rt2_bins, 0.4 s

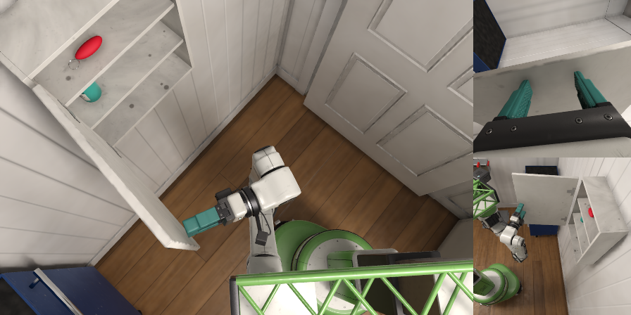R 492 -173 1463, 93 36 10, -9 -4 99, 74. Camera 393 -108 2309, -1 -25 -97, -100 6 0

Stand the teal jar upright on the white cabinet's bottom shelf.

0 130 97 128 163 124 115 56
